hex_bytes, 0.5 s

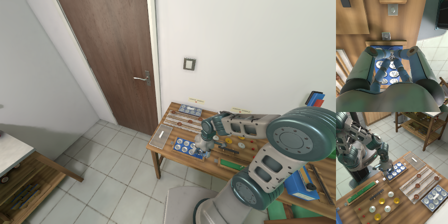R 203 664 335, 0 100 1, -92 0 -40, 19, tips 0 -19 158, 19 0 157, 0 19 157, -19 0 157. Base. Camera 717, 0 70 72, 100 0 0

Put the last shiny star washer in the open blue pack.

83E82E89C800800800F98800800800800800800800800800800800800800800800
